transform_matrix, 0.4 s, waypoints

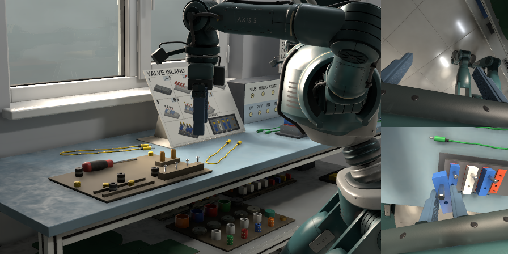R 57 -685 150, 1 1 -100, -34 -94 -1, 21. L 347 370 259, 0 0 -100, 0 -100 0, 110. Base. Camera 287 1441 475, 7 -98 -21, -100 -8 1
right matrix: 0.941 -0.338 0.013 0.057 -0.338 -0.941 0.007 -0.685 0.010 -0.011 -1.000 0.150; gripper: 0.021
left matrix: 1.000 0.001 0.001 0.347 0.001 -1.000 0.000 0.370 0.001 0.000 -1.000 0.259; gripper: 0.110
base: 0.000 0.000 0.000

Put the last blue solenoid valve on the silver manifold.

right matrix: 0.804 -0.594 0.003 -0.030 -0.594 -0.804 -0.006 -0.788 0.006 0.003 -1.000 0.128; gripper: 0.000
left matrix: 1.000 0.001 0.000 0.348 0.001 -1.000 0.000 0.370 0.000 0.000 -1.000 0.259
